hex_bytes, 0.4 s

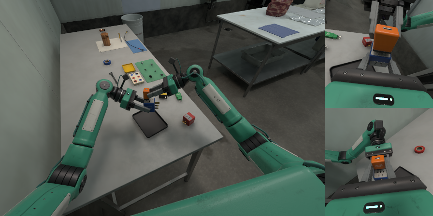R -54 443 487, -91 39 -13, -3 27 96, 36. L -69 512 468, 90 42 -12, -1 -25 -97, 50. Camera 692, 0 75 67, 100 0 0

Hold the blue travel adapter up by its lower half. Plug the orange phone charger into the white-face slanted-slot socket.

76680084E7FC7CE7E3FC8800800800800800800A32
